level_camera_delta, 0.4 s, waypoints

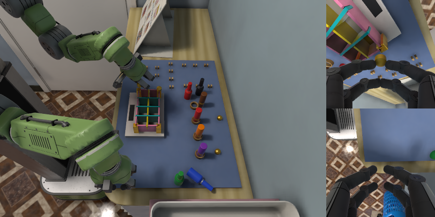R -110 572 138, 0 100 0, 100 0 1, 11, tips 18 -14 147, 18 13 146, -18 14 146, -18 -14 146. L -64 585 522, 26 91 31, -77 1 64, 14, tips 19 14 130, 18 -16 131, -18 -6 130, -18 6 130. Base. Camera 1570, 2 83 55, 100 -2 0

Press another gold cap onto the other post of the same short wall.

R500500500500500500501t500500500i500499500m500500500r500500500 L493508496500500501486t500496498i500505497m500505497r500495497 B500500500
